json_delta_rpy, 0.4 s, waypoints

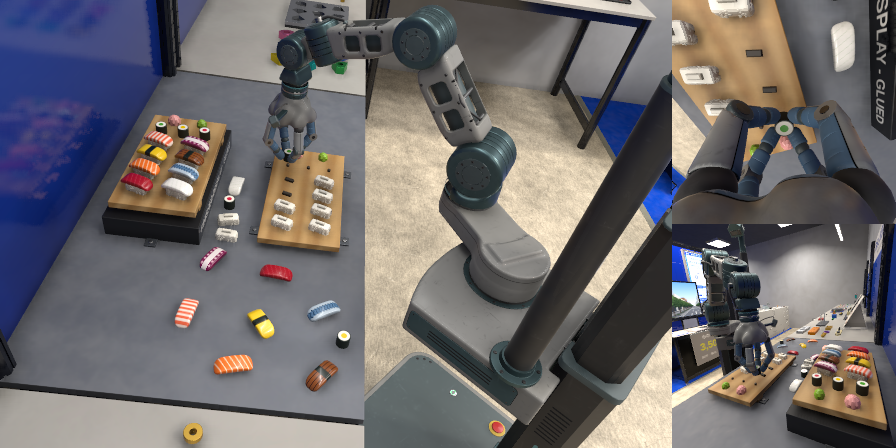R 638 37 883, -1 1 -100, 91 -41 -1, 21, tips 0 -20 156, 20 0 157, 0 20 157, -19 0 157. Base. Camera -125 830 1660, 44 -60 -67, -72 -68 13

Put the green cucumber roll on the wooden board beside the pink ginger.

{"arm": {"position": {"x": 11.9, "y": -11.7, "z": -19.1}, "rotation": {"roll": -0.2, "pitch": -0.4, "yaw": 0.0}, "grip": 0.04, "thumb": {"thumb_x": 0.0, "thumb_y": 7.0, "thumb_z": -3.4}, "index": {"index_x": -11.8, "index_y": 0.0, "index_z": -5.9}, "middle": {"middle_x": 0.0, "middle_y": -10.6, "middle_z": -4.7}, "ring": {"ring_x": 11.8, "ring_y": 0.0, "ring_z": -5.8}}}
